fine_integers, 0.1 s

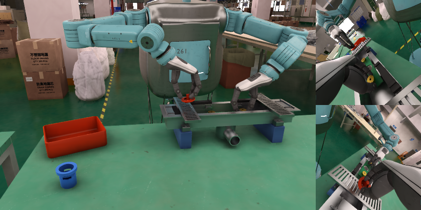R 454 -150 169, 1 5 -100, 18 98 5, 20, tips 15 30 124, 22 65 125, 4 64 125. L 492 56 104, 0 -5 -100, 18 98 -5, 21, tips 15 -28 125, 21 -64 126, 4 -64 125. Base. Camera 1185 -457 438, -90 26 -36, 28 96 -1
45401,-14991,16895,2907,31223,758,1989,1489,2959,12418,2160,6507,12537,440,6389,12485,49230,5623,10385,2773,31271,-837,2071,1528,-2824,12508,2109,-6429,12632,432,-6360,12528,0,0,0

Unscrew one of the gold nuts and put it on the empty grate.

45403,-14986,16892,2906,31224,759,1993,1466,2937,12420,2153,6501,12532,446,6403,12483,49232,5623,10368,2775,31270,-834,598,1537,-2775,12367,2099,-6388,12593,432,-5860,12528,-2,-1,0
